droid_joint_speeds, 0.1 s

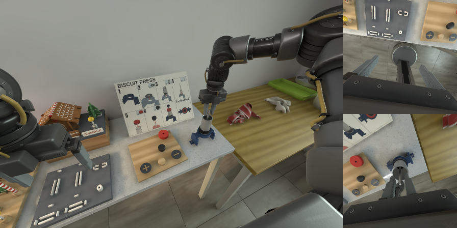R joints 126 38 -131 99 -69 24 -27, 537 -354 1044, 0 0 -100, -13 -99 0, 24. L joints 142 29 -105 137 -62 38 -158, 343 174 1153, 0 0 -100, 0 -100 0, 110. Torso joints 735. Base. Camera 131 -27 1441, 73 -24 -64, -31 -95 0

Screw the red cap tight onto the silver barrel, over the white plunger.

[0.08, -0.03, 0.01, -0.04, -0.07, 0.09, -0.03, 0.78, 0.00, 0.01, 0.00, 0.00, 0.00, 0.00, -0.01, 0.00, 0.001, 0.000, 0.000, 0.00]
